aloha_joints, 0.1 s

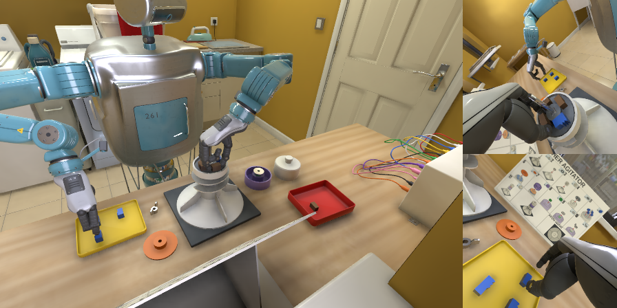R joints 122 80 -123 139 45 -64 75, 447 -305 860, 0 0 -100, 100 -5 0, 18, tips 15 24 124, 15 70 125, 7 43 74. L joints 111 21 -91 80 121 -64 -41, 524 -9 971, -1 0 -100, 10 99 0, 12, tips 15 -27 124, 15 -65 126, 6 -44 74. Torso joints 206. Base. Camera 932 -271 1328, -66 51 -56, 58 81 4
[1.941, 0.359, -1.587, 1.402, 2.111, -1.118, -0.711, 0.12, 0.015, -0.027, 0.124, 0.015, -0.065, 0.126, 0.006, -0.044, 0.074, 2.129, 1.388, -2.144, 2.425, 0.788, -1.122, 1.301, 0.18, 0.015, 0.024, 0.124, 0.015, 0.070, 0.125, 0.007, 0.043, 0.074, 0.206, 0.000, 0.000, 0.000]

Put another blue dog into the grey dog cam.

[1.942, 0.360, -1.587, 1.405, 2.111, -1.118, -0.708, 0.10, 0.015, -0.026, 0.124, 0.015, -0.063, 0.125, 0.006, -0.043, 0.074, 2.102, 1.423, -2.145, 2.419, 0.761, -1.098, 1.277, 0.18, 0.016, 0.024, 0.124, 0.015, 0.070, 0.125, 0.007, 0.043, 0.074, 0.206, 0.000, 0.000, 0.000]
